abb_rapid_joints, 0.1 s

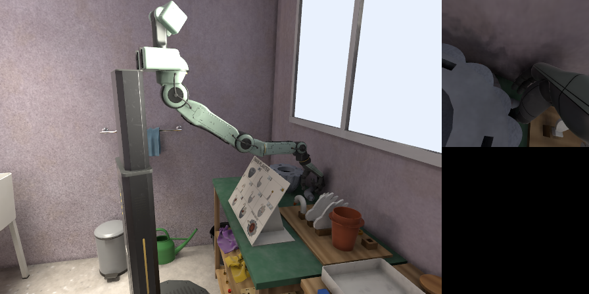R joints 10 49 38 -12 -60 24, 825 -148 64, -13 7 -99, 85 -50 -14, 52, tips 20 21 149, 31 93 150, 8 92 150, -13 48 79. Torso joints 708. Base. Camera -260 -1094 637, 45 86 -24, 88 -47 0
MoveAbsJ [10.1,49.0,37.9,-11.6,-60.3,23.5], vmax, fine, tool0;
g_MoveTo 52.4;
Set_thumb [19.7,20.8,148.7];
Set_index [30.7,92.8,150.0];
Set_middle [8.2,91.6,149.8];
Set_ring [-13.2,48.5,79.1];
Set_torso [707.9];
Set_base [0.0,0.0,0.0];

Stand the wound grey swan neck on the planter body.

MoveAbsJ [10.1,49.7,32.8,-11.9,-56.2,25.1], vmax, fine, tool0;
g_MoveTo 53.5;
Set_thumb [19.1,19.3,148.4];
Set_index [30.7,92.1,150.0];
Set_middle [8.2,92.8,149.8];
Set_ring [-13.2,48.3,80.4];
